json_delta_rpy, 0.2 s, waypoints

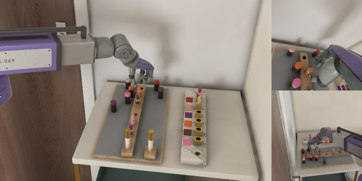R 467 521 912, 0 0 -100, 39 92 0, 26, tips 15 27 122, 24 68 123, 7 68 123, -9 32 78, -18 32 70. Base. Camera 874 -530 1619, -31 77 -55, 93 37 0

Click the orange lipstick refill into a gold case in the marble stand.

{"arm": {"position": {"x": -0.3, "y": -0.4, "z": -16.9}, "rotation": {"roll": 0.0, "pitch": 0.1, "yaw": 0.0}, "grip": 0.23, "thumb": {"thumb_x": 0.0, "thumb_y": 4.0, "thumb_z": 0.0}, "index": {"index_x": 0.0, "index_y": -3.5, "index_z": 0.0}, "middle": {"middle_x": 0.0, "middle_y": -3.5, "middle_z": 0.0}, "ring": {"ring_x": 0.0, "ring_y": -0.2, "ring_z": -0.6}, "little": {"little_x": 0.2, "little_y": 0.3, "little_z": 0.7}}, "base": {"forward": 0.0, "left": 0.2, "turn_left": 0.0}}
